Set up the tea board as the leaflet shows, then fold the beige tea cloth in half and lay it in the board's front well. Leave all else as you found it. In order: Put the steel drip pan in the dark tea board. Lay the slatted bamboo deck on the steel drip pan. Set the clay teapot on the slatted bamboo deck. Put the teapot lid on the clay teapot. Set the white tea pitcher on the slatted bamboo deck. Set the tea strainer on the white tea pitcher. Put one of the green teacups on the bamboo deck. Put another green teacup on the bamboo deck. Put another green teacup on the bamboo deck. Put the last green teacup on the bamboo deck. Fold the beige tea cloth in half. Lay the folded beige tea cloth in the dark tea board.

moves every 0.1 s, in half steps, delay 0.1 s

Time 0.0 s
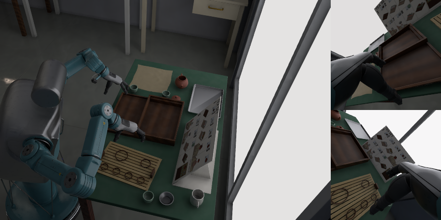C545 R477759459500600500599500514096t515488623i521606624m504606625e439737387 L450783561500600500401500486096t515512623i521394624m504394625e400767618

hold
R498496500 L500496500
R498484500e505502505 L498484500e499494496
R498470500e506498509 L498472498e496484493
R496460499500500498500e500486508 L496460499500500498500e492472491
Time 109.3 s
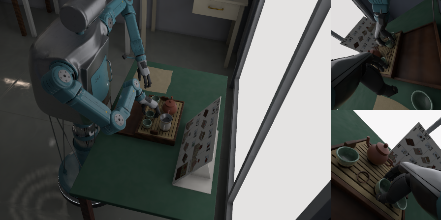C545 R500801539500600500598500480043t515517624i522574625m504575625e457749473 L487789593500600500445500584062t516492624i521415625m504415625e451696665

R500498500
hold
R500500500
hold
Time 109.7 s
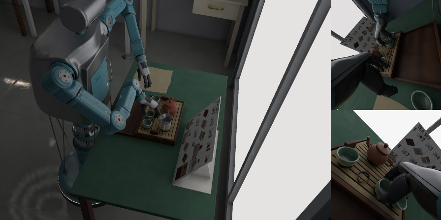C545 R500801539500600500598500480043t515517624i522574625m504575625e457749473 L487789593500600500445500584062t516492624i521415625m504415625e451697665

hold
hold
R500500498t501508499i499495499m500497499 L489510508
Rt500501500i500499500m500499500 L477522517
Rt500499500i500501500m500501500 L463536530
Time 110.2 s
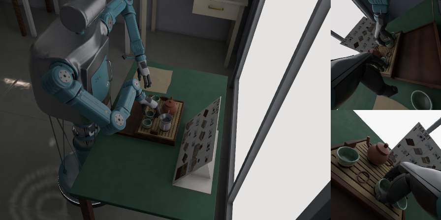C545 R499801539500600500598500480044t515516624i521574625m504575625e457750472 L484791595500600500445500584062t516492624i521415625m504415625e450696666

Rt500499500i500502500m500502500 L453548538
Rt500498500i500502500m500503500 L448548537
Rt500498500i500503500m500503500 L454542532
Rt500495500i500506500m500506500 L466532525
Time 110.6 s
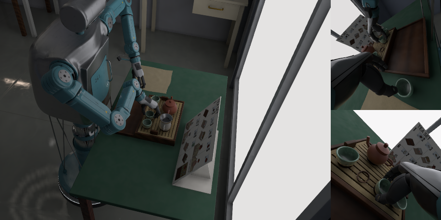C545 R499801539500600500598500480049t515513624i522577625m504578625e457750472 L474801603500600500445500584062t516492624i521415625m504415625e448697666

Rt500496500i500506500 L479520517
Rt500498500 L489510508
R500496500
R500478500
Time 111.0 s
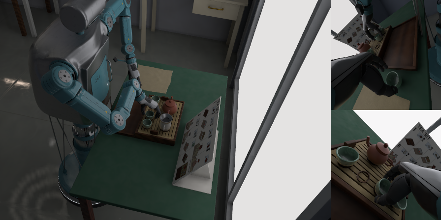C545 R499801539500600500598500480058t515510624i522583625m504583625e457749472 L471804605500600500445500584062t516492624i521415625m504415625e448697666

R501456496500500498500 L500500502
R504434479498500492500
R506420458498500488500e518478458
R511426434497500484500e516474438
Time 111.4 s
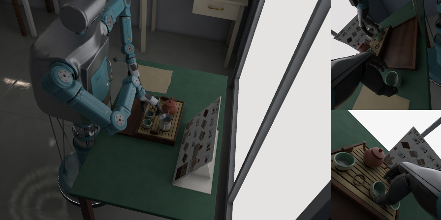C545 R500790536504600499598496480058t515510624i522583625m504583625e460746467 L471804605500600500445500584062t516492624i521415625m504415625e448697666

R518442421496500482500e507474425
R538458419496502482500e501474426
R558472425496502482500e501474434
R571486436495500485500e502476449
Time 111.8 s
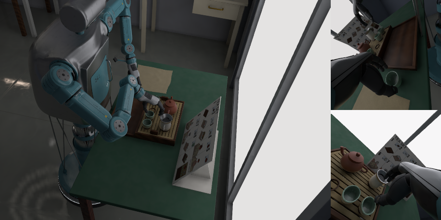C545 R509778517518598497596482479058t515510624i522583625m504583625e461741452 L471804605500600500445500584062t516492624i521415625m504415625e448697666

R572496452497500486500e503480467
R559500467498500490500
R539500480499500494500
R518500490
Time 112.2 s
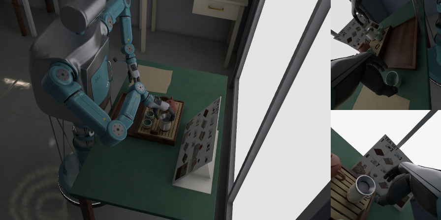C545 R521777509525597495595474480058t515510624i522583625m504583625e461737447 L472804605500600500445500584062t516492624i521415625m504415625e448697666

R505500495
hold
hold
L500516500
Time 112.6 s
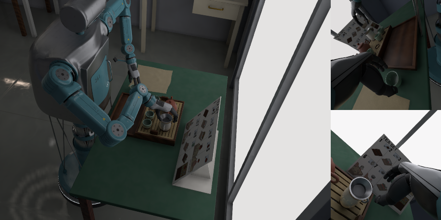C545 R522777509526597495594474480058t515510624i522583625m504583625e461737447 L472804605500600500445500584062t516492624i521415625m504415625e448697666

L498532498
L498534498
L500528500
L500516500
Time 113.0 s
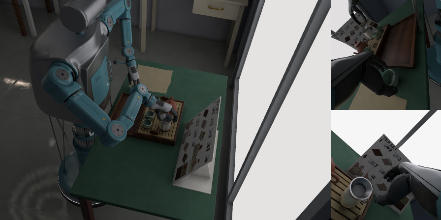C545 R522777509526597495594474480058t515510624i522583625m504583625e461737447 L471811605500600500445500584062t516492624i521415625m504415625e450703665

L500506500
hold
hold
Lt500496500i500503500m501503500
Lt500494500i500505500m501505500
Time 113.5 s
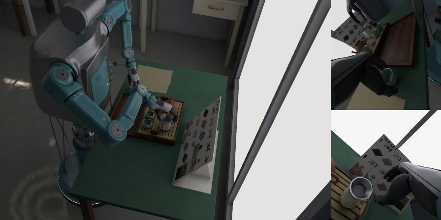C545 R522777509526597495594474480058t515510624i522583625m504583625e461737447 L471811605500600500445500584059t516490624i521416625m504416625e450704665

Li500505500
Lt499495500i500505500m500505500
Lt499496500i500505500m500505500
Lt500496500i500505500m500505500
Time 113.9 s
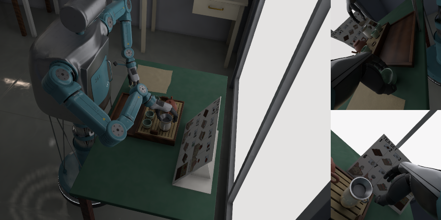C545 R522777509526597495594474480058t515510624i522583625m504583625e461737447 L471811605500600500445500584048t515485624i521422625m504422625e450704665

Lt500496500i500505500m500505500
Lt500499500i500501500m499500500
Lt500494500i500503500m500501500
Lt501489498i500505499m500502499
L500496500t501486498i500508499m500504499
L500478500t501488498
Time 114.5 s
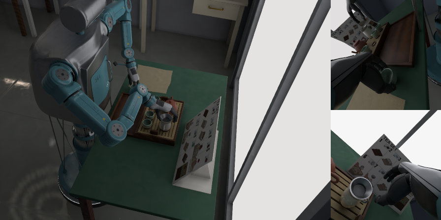C545 R522777509526597495594474480058t515510624i522583625m504583625e461737447 L471811605500600500445500584044t515483624i521424625m504423625e450703665

L500452500t500487498i499510498m500506499
L500422500500498500500
L505406493500494500500
L520418467500490500500
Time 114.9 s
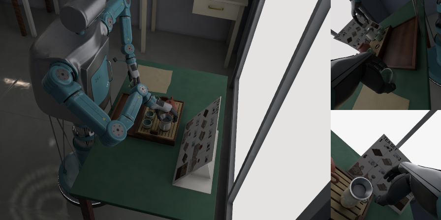C545 R522777509526597495594474480058t515510624i522583625m504583625e461737447 L471799605500600500444500583043t515483624i521425625m504424625e446690666

L538442439500490500500
L551470420500490500500
L557488411500490500500
L558494406500490500500
